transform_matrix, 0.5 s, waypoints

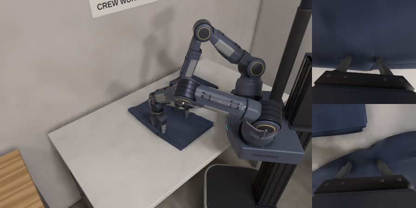R 424 -153 16, 0 0 -100, -76 65 0, 77. L 549 -8 16, 0 0 -100, -77 64 0, 76. Base. Camera 359 970 983, 15 -77 -62, -99 -16 -5
right matrix: -0.650 -0.760 0.005 0.424 -0.759 0.650 0.005 -0.153 -0.007 0.000 -1.000 0.016; gripper: 0.077
left matrix: -0.644 -0.765 0.003 0.549 -0.765 0.644 -0.001 -0.008 -0.001 -0.003 -1.000 0.016; gripper: 0.076
base: 0.000 0.000 0.000

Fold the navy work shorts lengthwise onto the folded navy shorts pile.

right matrix: -0.650 -0.760 0.004 0.423 -0.760 0.650 0.005 -0.154 -0.006 0.000 -1.000 0.013; gripper: 0.065
left matrix: -0.644 -0.765 0.001 0.548 -0.765 0.644 0.000 -0.007 0.000 -0.001 -1.000 0.012; gripper: 0.065
